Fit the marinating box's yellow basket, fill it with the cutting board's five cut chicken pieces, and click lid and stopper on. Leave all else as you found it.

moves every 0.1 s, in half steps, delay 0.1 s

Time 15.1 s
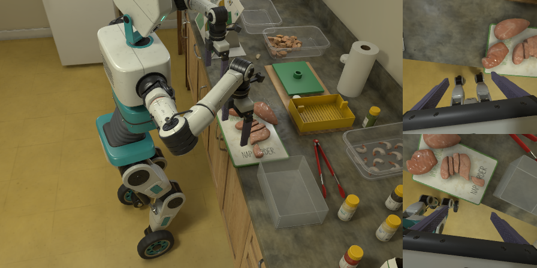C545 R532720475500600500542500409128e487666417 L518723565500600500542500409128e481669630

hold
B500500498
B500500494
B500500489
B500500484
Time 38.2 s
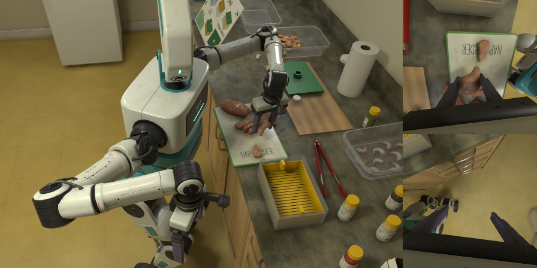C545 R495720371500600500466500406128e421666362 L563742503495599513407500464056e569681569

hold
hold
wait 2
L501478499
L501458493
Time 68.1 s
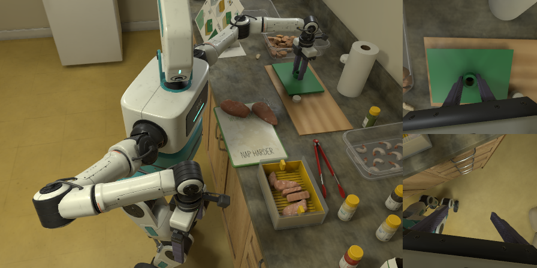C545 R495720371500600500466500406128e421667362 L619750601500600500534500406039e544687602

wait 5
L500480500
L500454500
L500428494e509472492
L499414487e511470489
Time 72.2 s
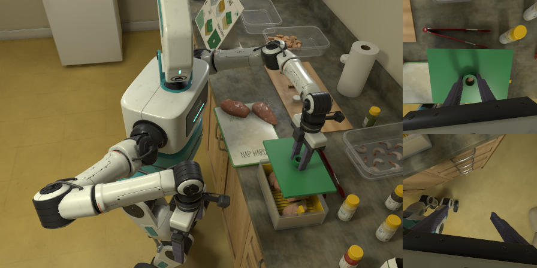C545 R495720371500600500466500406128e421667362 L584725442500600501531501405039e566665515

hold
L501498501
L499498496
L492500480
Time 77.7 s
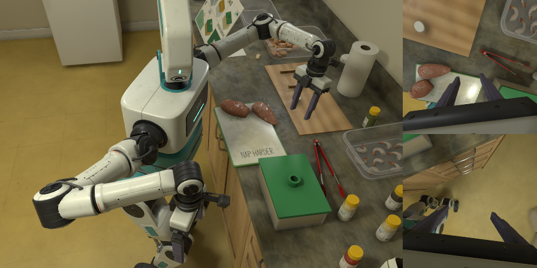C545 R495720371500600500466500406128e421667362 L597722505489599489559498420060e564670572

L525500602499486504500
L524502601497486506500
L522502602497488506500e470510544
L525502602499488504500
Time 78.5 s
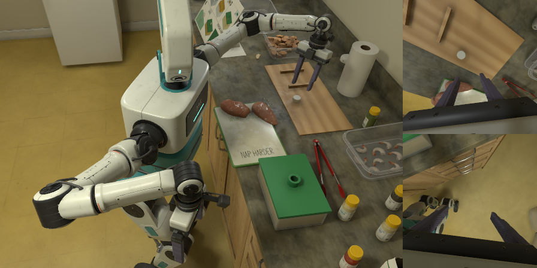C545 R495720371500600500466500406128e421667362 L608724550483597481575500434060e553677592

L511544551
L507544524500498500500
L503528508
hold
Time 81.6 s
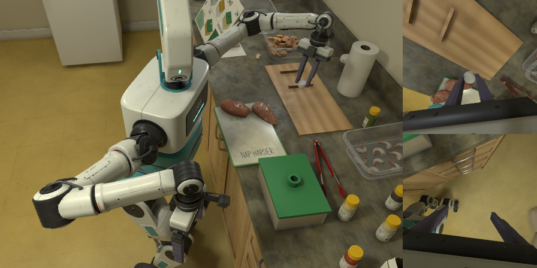C545 R495720371500600500466500406128e421667362 L607721545484597481576500436034e554676591

L475498395
L476500397
L475500395e524484459
L476500394e524480453
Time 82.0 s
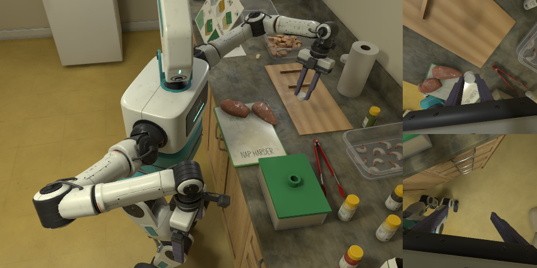C545 R495720371500600500466500406128e421667362 L602719522483597481576500436034e559674583

L476500394e524482448
L476500397
L476498397
L475500395
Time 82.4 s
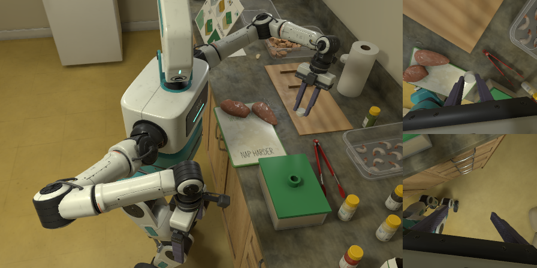C545 R495720371500600500466500406128e421667362 L596719499483597481576501435034e565670571

L475500395
L476500394e516484422
L476500397e512482418
L476500397
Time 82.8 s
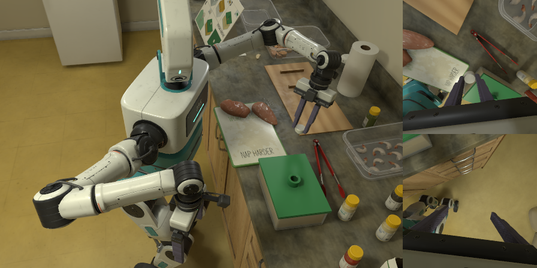C545 R495720371500600500466500406128e421667362 L591719476483597481576501435034e569667555

L475500395
L476500397
L478500398
L478500404
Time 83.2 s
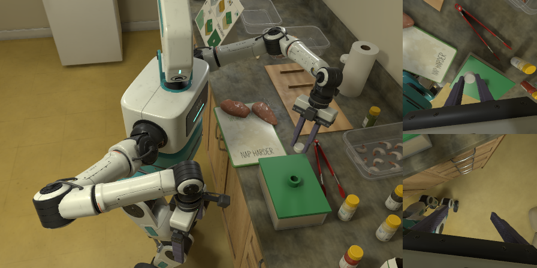C545 R495720371500600500466500406128e421667362 L586719453483597481576501436034e570665535

L481500421
L487500442
L494500469
hold
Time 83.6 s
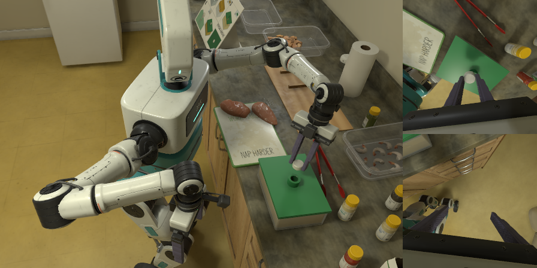C545 R495720371500600500466500406128e421667362 L582719435483597481576501435034e567666518

hold
hold
L494504486
L487510473
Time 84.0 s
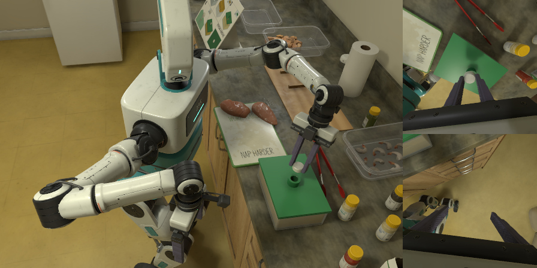C545 R495720371500600500466500406128e421667362 L581719434483597480576500436034e567666517

L489516477
L494520489
L499524496
L500526500
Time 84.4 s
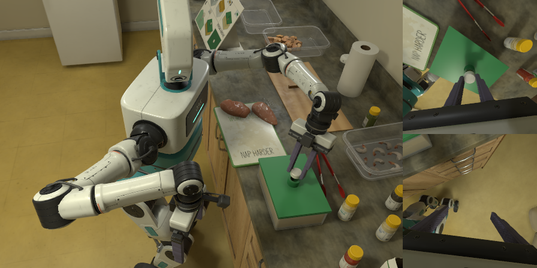C545 R495720371500600500466500406128e421667362 L579723430483597480576500436034e566667513

L500524500e503504506
L500522500
L499524499
L499530499
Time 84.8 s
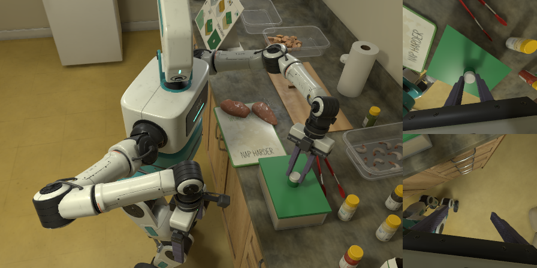C545 R495720371500600500466500406128e421667362 L579727430483597480577500436034e567668514

L499532499
hold
hold
L499520499
L500510500
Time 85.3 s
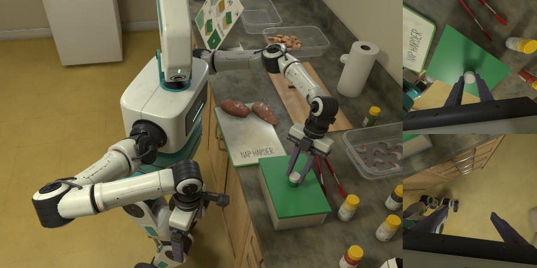C545 R494720372500600500466500406128e421667362 L579727430484596479577499436035e567669514

L500500500
L500492500
L500490500
hold
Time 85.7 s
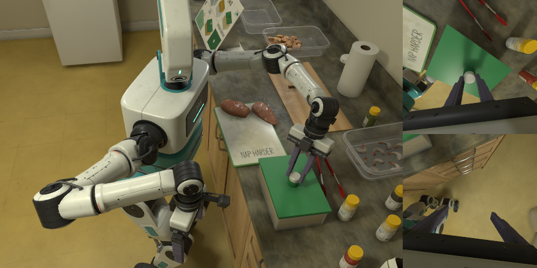C545 R495720371500600500466500406128e421667362 L579727430484597480576500436035e567669514

L499490501
hold
hold
hold
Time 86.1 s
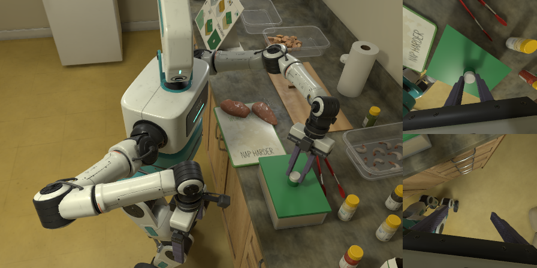C545 R495720371500600500466500406128e421667362 L579726430483597481576500436034e567668514

L500498500
L500502500500500500536
L500502500
hold
hold
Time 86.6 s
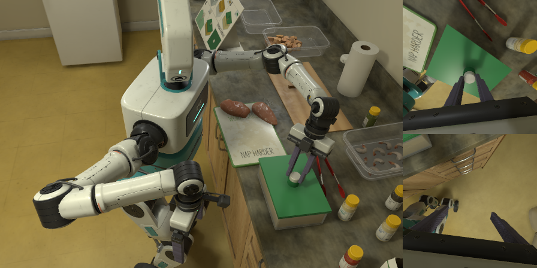C545 R495720371500600500466500406128e421667362 L579727430483597480576500436036e567669514

hold
hold
L500498500
L500478500
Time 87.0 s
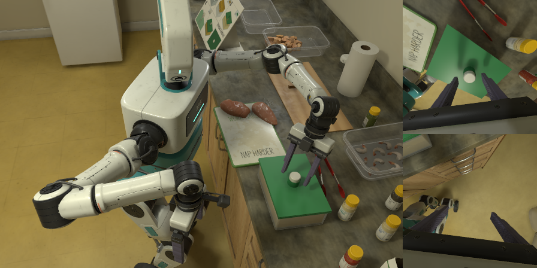C545 R495720371500600500466500406128e421667362 L579726430483597480576500436070e567668514

L500454503
L494430508
L486414517
L470424538
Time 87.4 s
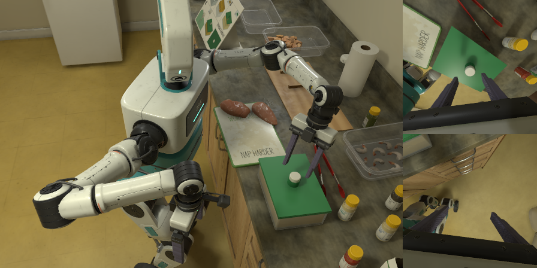C545 R495720371500600500466500406128e421667362 L579715431483597480576500436070e565664513

L459446558
L459466558
L466480545e500478554
L479492524
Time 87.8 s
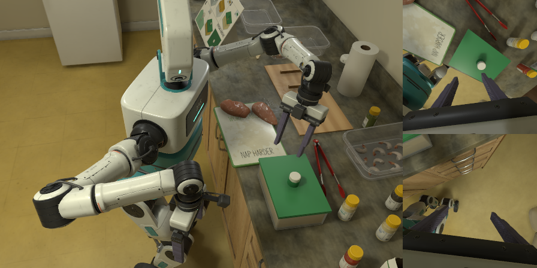C545 R495720371500600500466500406128e421667362 L571704442484597480577499436070e565657525

hold
hold
hold
hold
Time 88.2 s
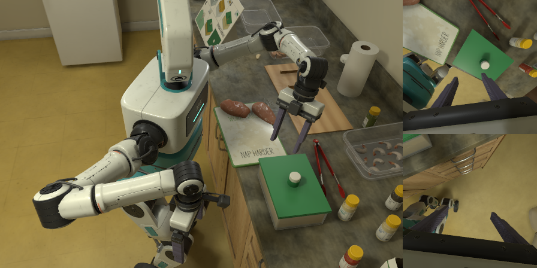C545 R495720371500600500466500406128e421667362 L569703444483597480576500436070e565655528

hold
hold
hold
hold
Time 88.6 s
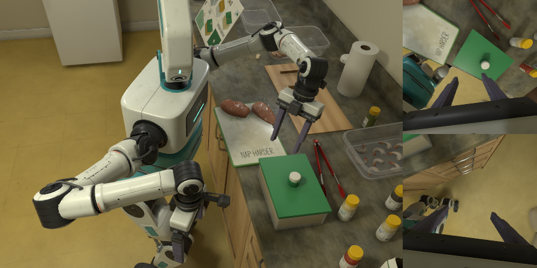C545 R495720371500600500466500406128e421667362 L569703444483597480576500436070e565655528

hold
hold
hold
hold
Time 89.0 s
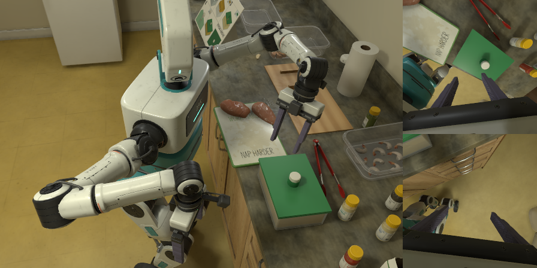C545 R495720371500600500466500406128e421667362 L569703444483597480576500436070e565655528

done
